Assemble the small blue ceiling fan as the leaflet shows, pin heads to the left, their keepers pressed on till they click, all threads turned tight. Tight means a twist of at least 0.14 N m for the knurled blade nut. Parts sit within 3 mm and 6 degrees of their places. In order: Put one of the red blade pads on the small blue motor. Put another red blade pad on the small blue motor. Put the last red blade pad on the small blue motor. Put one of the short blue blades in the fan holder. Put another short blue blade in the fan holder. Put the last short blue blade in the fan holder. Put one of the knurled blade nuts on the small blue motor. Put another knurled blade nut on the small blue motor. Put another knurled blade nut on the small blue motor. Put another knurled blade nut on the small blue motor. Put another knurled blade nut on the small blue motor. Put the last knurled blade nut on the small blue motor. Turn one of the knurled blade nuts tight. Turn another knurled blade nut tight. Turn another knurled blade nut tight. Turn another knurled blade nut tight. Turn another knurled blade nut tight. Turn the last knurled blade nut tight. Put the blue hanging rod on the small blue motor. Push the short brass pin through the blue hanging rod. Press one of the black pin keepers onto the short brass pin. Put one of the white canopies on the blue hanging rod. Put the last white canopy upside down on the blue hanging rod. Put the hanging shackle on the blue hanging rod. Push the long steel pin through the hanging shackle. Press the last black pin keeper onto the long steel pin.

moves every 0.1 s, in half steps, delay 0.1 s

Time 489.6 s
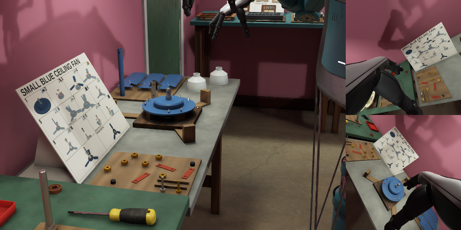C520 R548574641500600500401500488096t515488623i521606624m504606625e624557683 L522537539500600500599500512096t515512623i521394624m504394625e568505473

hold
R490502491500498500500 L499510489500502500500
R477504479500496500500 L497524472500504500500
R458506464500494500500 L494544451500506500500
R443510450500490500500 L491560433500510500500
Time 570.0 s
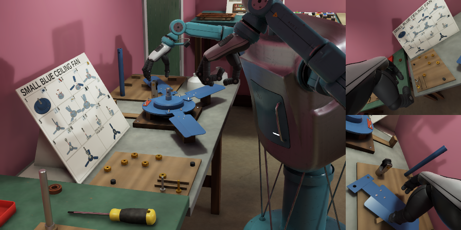C520 R482634726501600508410505457077t515501625i521593626m504592626e572593732 L526582520500600500600500508011t518472606i517434608m506457574e590568471

R500516508
hold
R500500500t500499500
hold
R498504499
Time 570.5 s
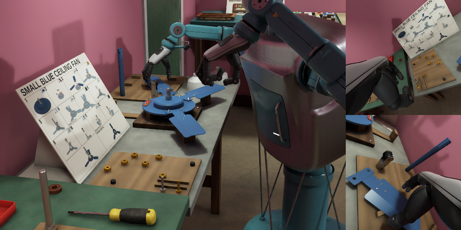C520 R482636727501600509410505458082t515498624i521595625m504595626e572593732 L526582520500600500600500508011t518472606i517434608m506457574e590568471

R498516499502500501500
R498526499504500499500
R500528500
R499524502e502510499
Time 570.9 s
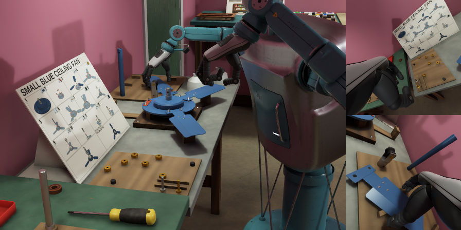C520 R481641727502599511410506458082t515498624i521595625m504595626e572593732 L526582520500600500600500508011t518472606i517434608m506457574e590568471

R501516502
R501508502
hold
hold
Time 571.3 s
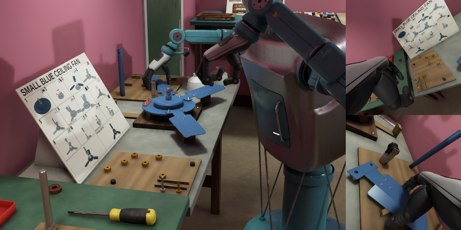C520 R481643728502599511410506458081t515498624i521595625m504595626e572594732 L526582520500600500600500508011t518472606i517434608m506457574e590568471

Rt500501500i500499500
Rt500505500i500495500m500496500
hold
Rt500505500i500495500m500496500
Rt500505500i500501500m500496500
Rt500499500i500502500m500495500
Rt500501500i500499500m500500499
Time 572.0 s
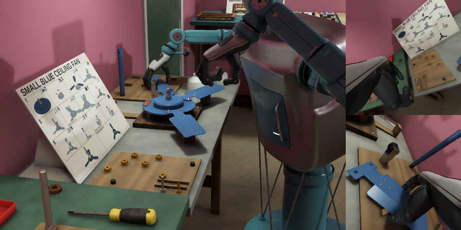C520 R481643728502599511410506458073t515504624i521592625m504591626e572594732 L526582520500600500600500508011t518472606i517434608m506457574e591568471

Rt500505500i500495500m500499499
Rt500509500i500494500
R500498500m500498500
R500496500i500495500m500497500
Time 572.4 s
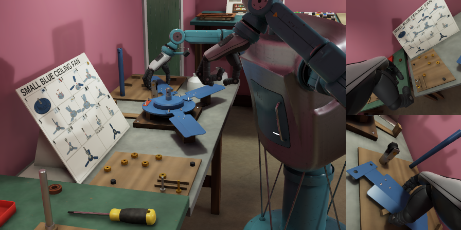C520 R481643728502599511410506458071t515504624i521590625m504591625e572594732 L526582520500600500600500508011t518472606i517434608m506457574e590568471

R500490500
R500484500
R500480500
R501476498
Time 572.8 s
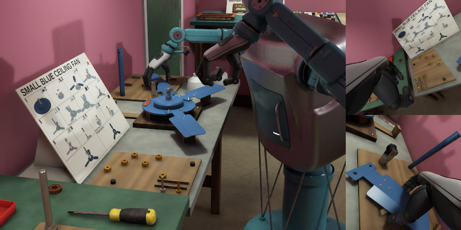C520 R481641728502599511410506458071t515504624i521590625m504590625e572594732 L526582520500600500600500508011t518472606i517434608m506457574e590568471

R500474500
R502478501
R500486500
R500494500
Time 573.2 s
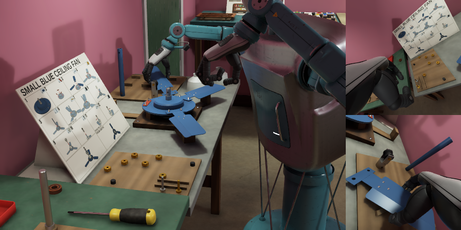C520 R482636728502599511410506458070t515505624i521590625m504589625e572593732 L526582520500600500600500508011t518472606i517434608m506457574e590568471

hold
hold
R500512500
R500526500
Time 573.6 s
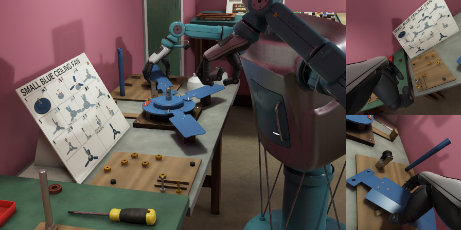C520 R481637728502599511410506458070t515505624i521590625m504588625e572593732 L526582520500600500600500508011t518472606i517434608m506457574e590568471

R500528500
R500524500
R500518500e502508499
R500514500e501512498
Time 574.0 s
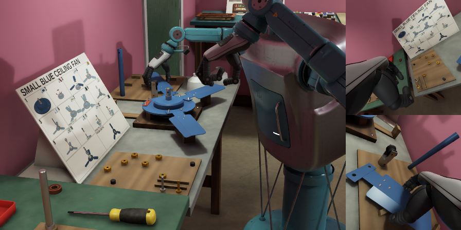C520 R481642728502599511410506458069t515505624i521590625m504588625e572594732 L526582520500600500600500508011t518472606i517434608m506457574e590568471

R500508500e502508499
hold
hold
hold
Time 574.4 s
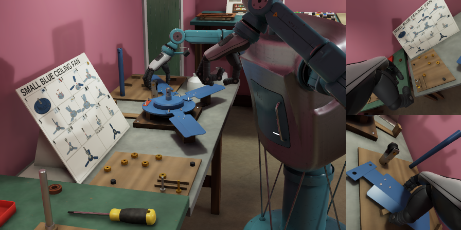C520 R481643728502599511410506458069t515505624i521590625m504588625e572595732 L526582520500600500600500508011t518472606i517434608m506457574e591568471

R499500502 L500500500
R501498504
R502498507
R502498507
hold
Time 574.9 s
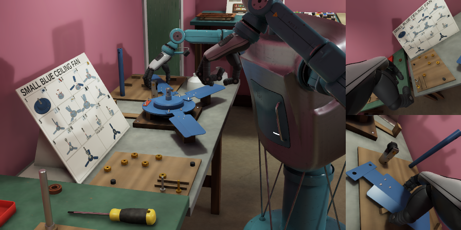C520 R482643729502599511410506458069t515505624i521590625m504588625e573595732 L526582520500600500600500508011t518472606i517434608m506457574e590568471

R501500502
hold
hold
Rt501505500i500496500
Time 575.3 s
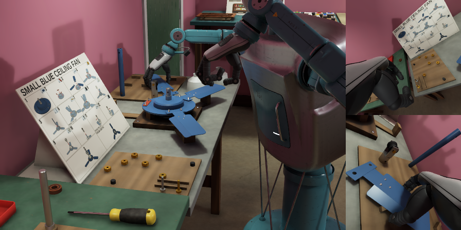C520 R482643729502599511410506458069t515505624i521590625m504588625e573595732 L526582520500600500600500508011t518472606i517434608m506457574e590568471

Rt500502500i500499500m500499500
Rt500499500i500501500m500501500
Rt500499500i500501500m500502500
Rt500498500i500502500m500502500
Rt500497500i500503500m500503500
Rt500495500i500504500m500504500
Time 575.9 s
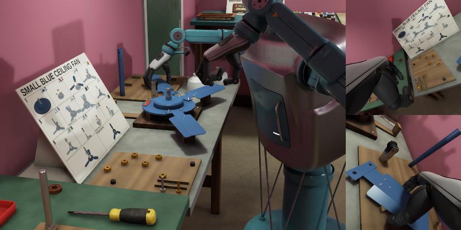C520 R482643729502599511410506458075t515502624i521593625m504591625e573595732 L526582520500600500600500508011t518472606i517434608m506457574e590568471

Ri500502500m500504500
Rt500498500m500502500
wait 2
R501500496
R502498492
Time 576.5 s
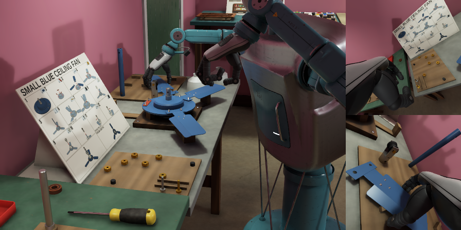C520 R482643729502599511410506458081t515499624i521595625m504594625e573595732 L526582520500600500600500508011t518472606i517434608m506457574e590568471

R502498492
R502498492
Rt500501500
hold
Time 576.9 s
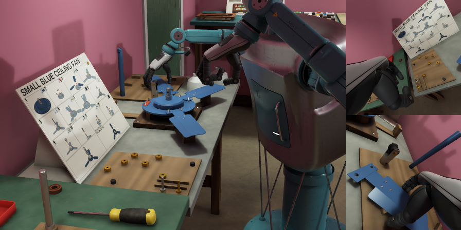C520 R482642727502599511410506458081t515499624i521595625m504594625e573594732 L526582520500600500600500508011t518472606i517434608m506457574e590568471

hold
R504502499
R506504500
hold
R502502501
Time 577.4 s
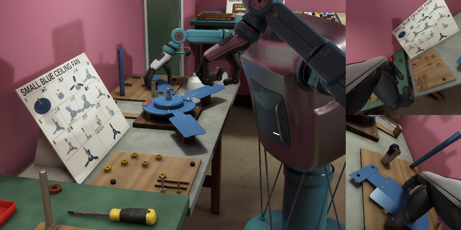C520 R483643727502599511410506458080t515499624i521595625m504594625e574595731 L526582520500600500600500508011t518472606i517434608m506457574e590568471

hold
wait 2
Rt500506500i500493500m500495500
hold
Rt500506500i500498500m500495500
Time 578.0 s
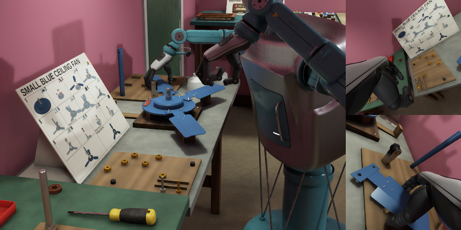C520 R483643727502599511410506458074t515502624i521591625m504592625e574595731 L526582520500600500600500508011t518472606i517434608m506457574e590568471

Rt500501500m500499500
Rt500505501i500495501
Rt500508501i500492501m500498500
hold
R500496500
R500492500
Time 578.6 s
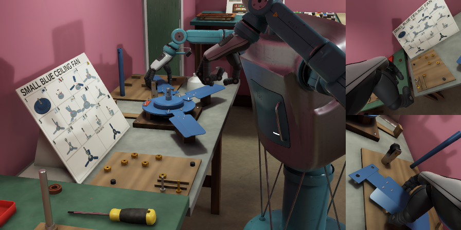C520 R483643727502599511410506458072t515503625i522590626m504590625e574595731 L526582520500600500600500508011t518472606i517434608m506457574e590568471

R500486500
R500482500
R500476500
R500474500
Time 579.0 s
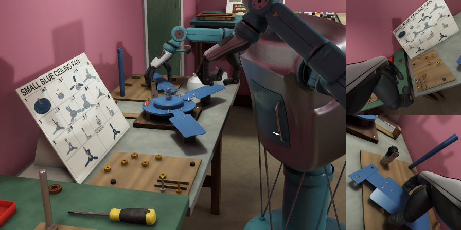C520 R483639728502599511410506458072t515503625i522589626m504590625e574594732 L526582520500600500600500508011t518472606i517434608m506457574e590568471

R500476500
R500484500
hold
R500498500
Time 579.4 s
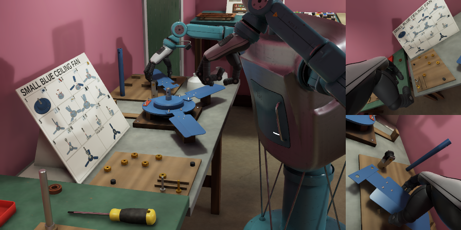C520 R483636728502599511410506458072t515503625i522589626m504590625e574593732 L526582520500600500600500508011t518472606i517434608m506457574e590568471

hold
hold
R501478498
R502454492500496500500
R503442466498486501500e489500501
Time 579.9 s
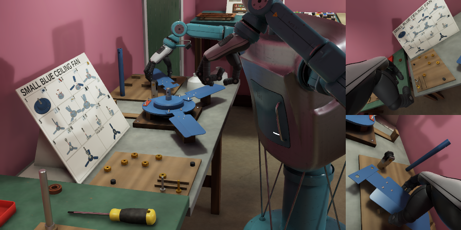C520 R484631727502599511410506457072t515503625i522589626m504590625e574592732 L526582520500600500600500508011t518472606i517434608m506457574e590568471

R504444437496476501500
R504448414495468503500
R501454401493462502500
R493466395491458502500e455496505
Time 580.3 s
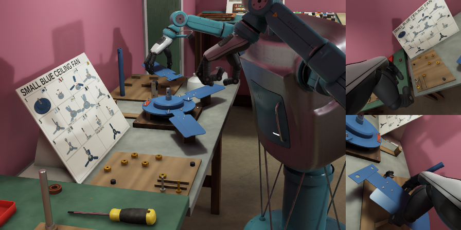C520 R484621713498600508419503441072t515503625i522589626m504590625e570591732 L526582520500600500600500508011t518472606i517434608m506457574e590568471

R481480393489454501500e441496505
R470490395489454501500e429490502
R461496397489456501500
R453500398490458499500t502508500i499494500
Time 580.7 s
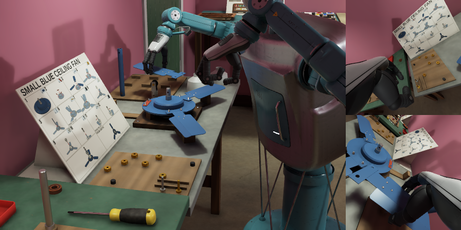C520 R480617690496600501443498418072t515503625i522589626m504590625e555589733 L526582520500600500600500508011t518472606i517434608m506457574e590568471

R445500403490460499500
R437504409492466500500
R428510415494472500500
R421520423496480501500
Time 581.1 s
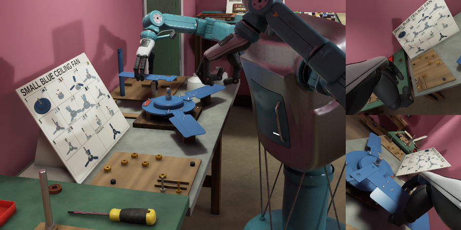C520 R468618669497600494468493406071t516503624i521590625m504590625e533582727 L526582520500600500600500508011t518472606i517434608m506457574e590568471

R417528432496488501500t499508500
R420536444
R427538456e436490454
R453536473
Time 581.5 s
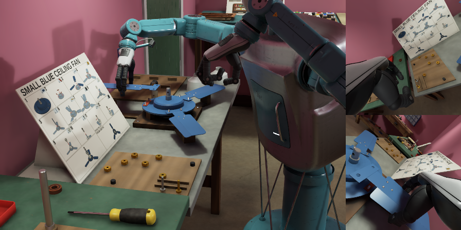C520 R451624655499600491476491403071t515503624i521590625m504590625e514579716 L526582520500600500600500508011t518472606i517434608m506457574e590568471

R480532490
R496522499
hold
hold
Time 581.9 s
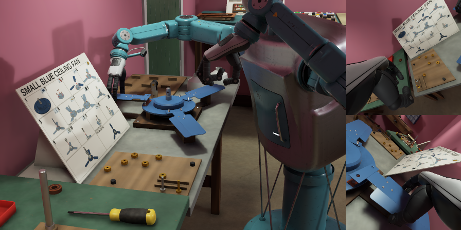C520 R446630652498600491475491404071t515503624i521590625m504590625e512580714 L526582520500600500600500508011t518472606i517434608m506457574e590568471

hold
hold
hold
R501506504
R502512507
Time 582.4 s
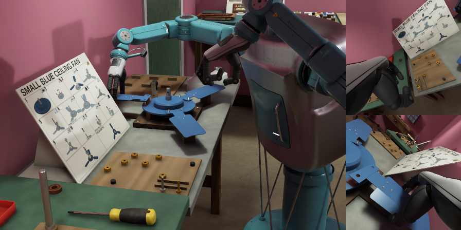C520 R446630652498600491475491404071t515503624i521590625m504590625e512580715 L526582520500600500600500508011t518472606i517434608m506457574e590568471

R501514504
R501510502
R501506498
R501504496
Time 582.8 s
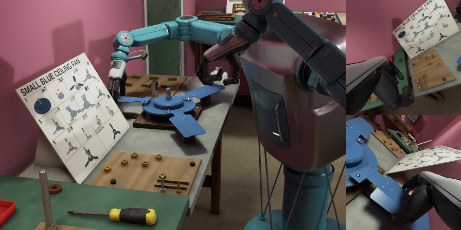C520 R447633653498600491475491404071t515503624i521590625m504590625e513581715 L526582520500600500600500508011t518472606i517434608m506457574e590568471

R501504498
R500506500
R499508502
R500508500
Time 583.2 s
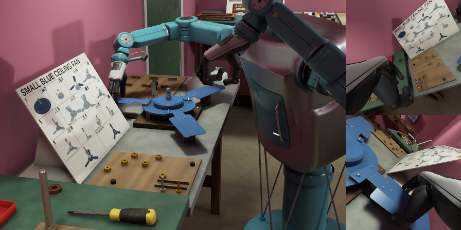C520 R447634653498600491475491404071t515503624i521590625m504590625e513581715 L526582520500600500600500508011t518472606i517434608m506457574e590568471

R500504500
R500502500
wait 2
Rt500506500i500496500
Rt500502500i500499500m500499500
Rt500499500i500501500m500501500
Rt500499500i500501500m500502500
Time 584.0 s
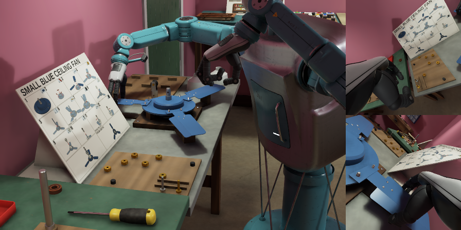C520 R447635653498600491475491404073t515502624i521591625m504591625e513581715 L526582520500600500600500508011t518472606i517434608m506457574e590568471

Rt500498500i500502500m500502500
Rt500498500i500502500m500503500
Rt500494500i500505500m500506500
Ri500505500m500505500
Rt500497500
